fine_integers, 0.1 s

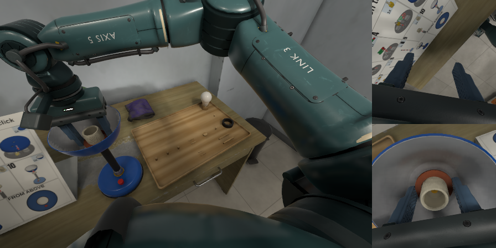R 407 98 224, 0 0 -100, 1 100 0, 57. L 381 361 300, 1 0 -100, -85 -52 -1, 64. Base. Head -22 45. Camera 105 -30 501, 66 -26 -71, -37 -93 0
40698,9835,22411,-87,-31409,5,5693,38074,36051,30040,-27317,15382,-155,6384,0,0,0,-3798,7840

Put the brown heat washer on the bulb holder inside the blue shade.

40702,9831,22410,-94,-31407,-4,7193,38073,36051,30040,-27317,15381,-154,6384,0,3,0,-3795,7840
